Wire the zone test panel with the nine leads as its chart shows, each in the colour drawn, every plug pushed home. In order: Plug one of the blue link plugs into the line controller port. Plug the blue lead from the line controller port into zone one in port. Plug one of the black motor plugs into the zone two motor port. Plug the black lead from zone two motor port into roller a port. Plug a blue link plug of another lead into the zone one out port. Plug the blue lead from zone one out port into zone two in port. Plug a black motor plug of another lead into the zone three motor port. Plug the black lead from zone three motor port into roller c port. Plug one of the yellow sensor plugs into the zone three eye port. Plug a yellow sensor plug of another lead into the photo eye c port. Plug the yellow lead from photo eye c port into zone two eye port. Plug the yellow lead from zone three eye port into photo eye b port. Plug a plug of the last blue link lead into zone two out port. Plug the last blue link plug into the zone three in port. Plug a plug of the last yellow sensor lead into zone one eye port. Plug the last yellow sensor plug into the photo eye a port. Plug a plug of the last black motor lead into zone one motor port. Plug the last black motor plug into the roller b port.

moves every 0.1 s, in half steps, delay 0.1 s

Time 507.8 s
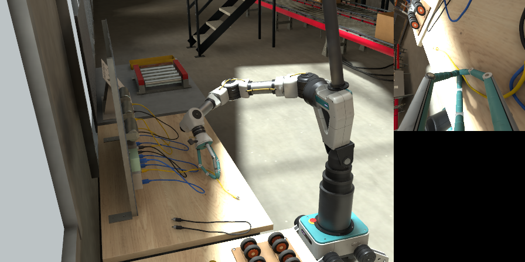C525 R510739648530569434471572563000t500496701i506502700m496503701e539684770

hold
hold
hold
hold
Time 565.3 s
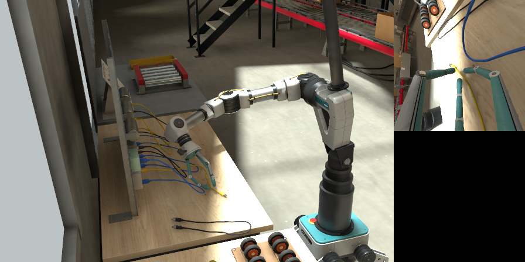C525 R504734623547567442458574552024t500481699i516510699m484510700e534685730

hold
hold
hold
hold
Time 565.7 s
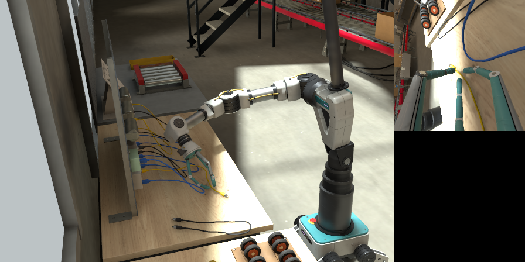C525 R504734623547567442458574552024t500481699i516510699m484510700e534685730

hold
hold
hold
hold
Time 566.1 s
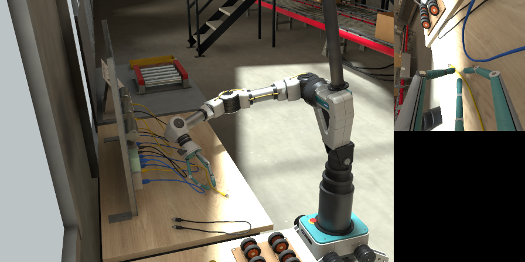C525 R504734623547567442458574552024t500481699i516510699m484510700e534685730

hold
hold
hold
hold
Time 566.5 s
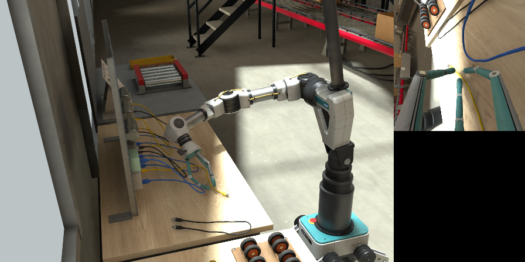C525 R504734623547567442458574552024t500481699i516510699m484510700e534685730

hold
hold
hold
hold
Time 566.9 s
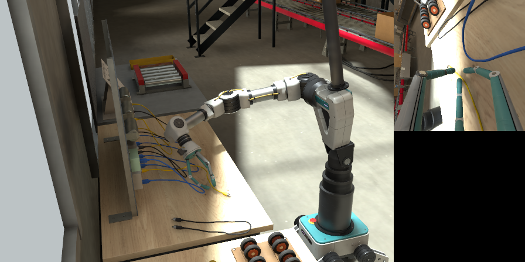C525 R504734623547567442458574552024t500481699i516510699m484510700e534685730

hold
hold
hold
hold
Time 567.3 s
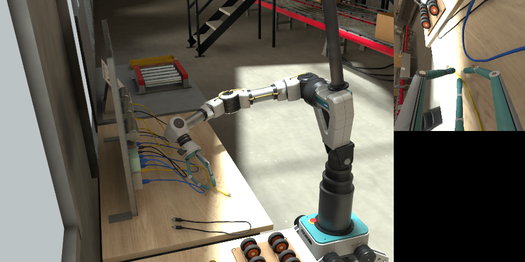C525 R504734623547567442458574552024t500481699i516510699m484510700e534685730

hold
hold
hold
hold
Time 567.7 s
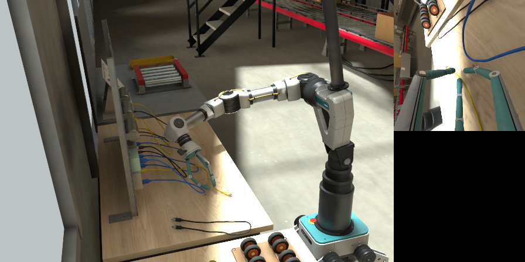C525 R504734623547567442458574552024t500481699i516510699m484510700e534685730

hold
hold
hold
hold
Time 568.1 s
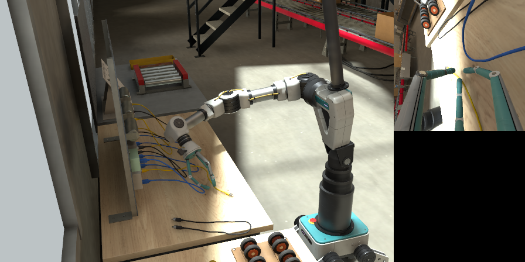C525 R504734623547567442458574552024t500481699i516510699m484510700e534685730

hold
hold
hold
hold
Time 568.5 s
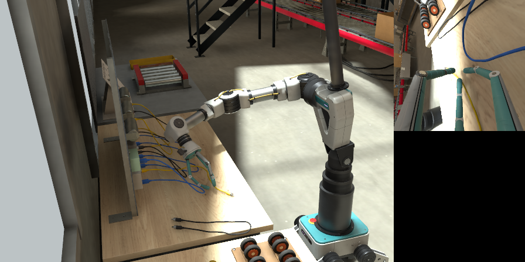C525 R504734623547567442458574552024t500481699i516510699m484510700e534685730

hold
hold
hold
hold
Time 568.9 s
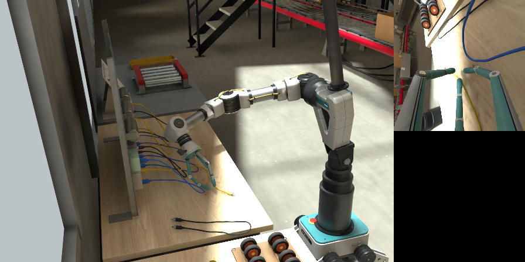C525 R504734623547567442458574552024t500481699i516510699m484510700e534685730

hold
hold
hold
hold
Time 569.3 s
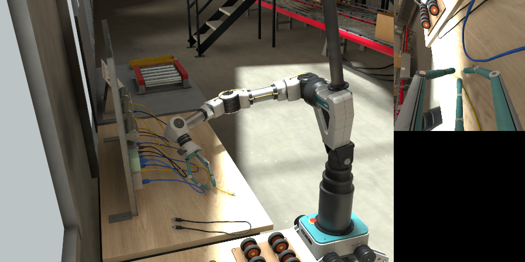C525 R504734623547567442458574552024t500481699i516510699m484510700e534685730

hold
hold
hold
hold
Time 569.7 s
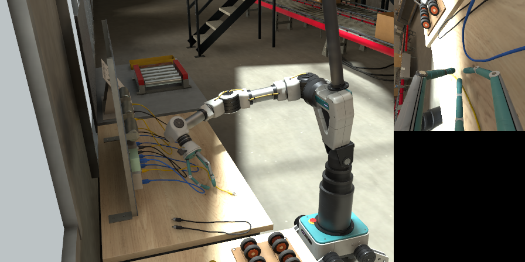C525 R504734623547567442458574552024t500481699i516510699m484510700e534685730

hold
hold
hold
hold
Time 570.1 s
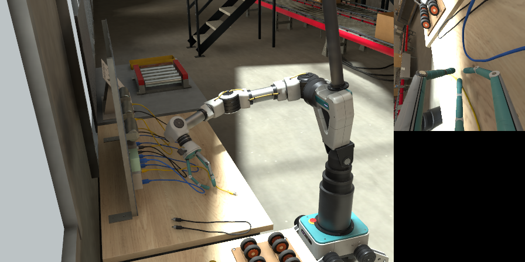C525 R504734623547567442458574552024t500481699i516510699m484510700e534685730

hold
hold
hold
hold
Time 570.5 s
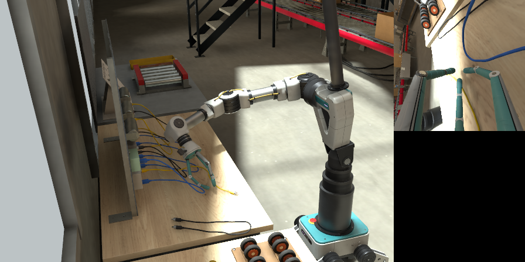C525 R504734623547567442458574552024t500481699i516510699m484510700e534685730

hold
hold
hold
hold
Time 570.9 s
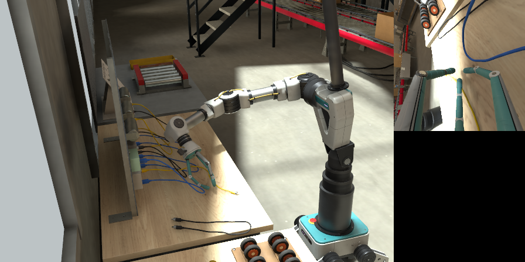C525 R504734623547567442458574552024t500481699i516510699m484510700e534685730

hold
hold
hold
hold
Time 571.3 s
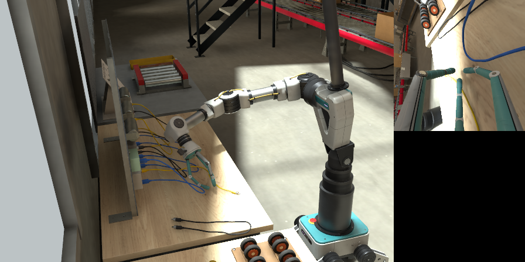C525 R504734623547567442458574552024t500481699i516510699m484510700e534685730

hold
hold
hold
hold
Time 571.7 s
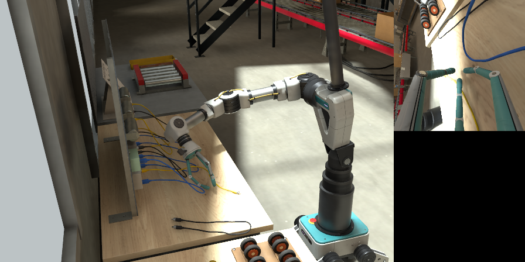C525 R504734623547567442458574552024t500481699i516510699m484510700e534685730

hold
hold
hold
hold
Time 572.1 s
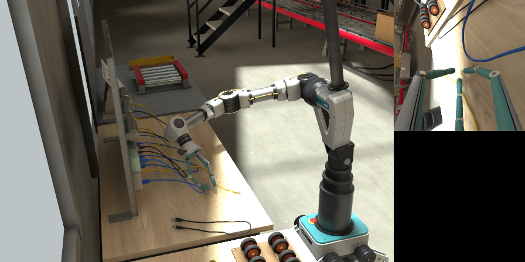C525 R504734623547567442458574552024t500481699i516510699m484510700e534685730

hold
hold
hold
hold
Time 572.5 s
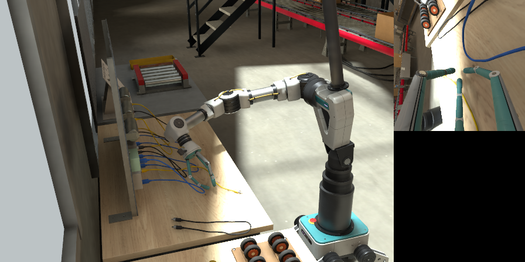C525 R504734623547567442458574552024t500481699i516510699m484510700e534685730

hold
hold
hold
hold
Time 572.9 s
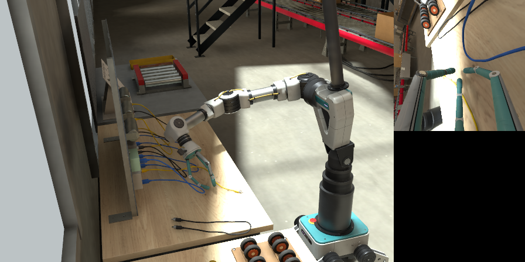C525 R504734623547567442458574552024t500481699i516510699m484510700e534685730

hold
hold
hold
hold
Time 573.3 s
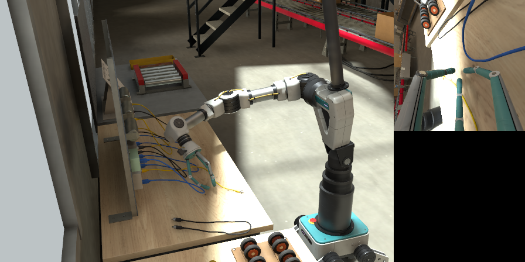C525 R504734623547567442458574552024t500481699i516510699m484510700e534685730

hold
hold
hold
hold
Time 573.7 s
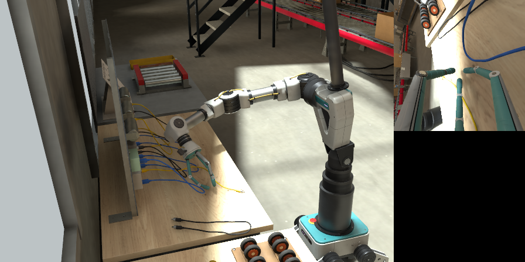C525 R504734623547567442458574552024t500481699i516510699m484510700e534685730

hold
hold
hold
hold
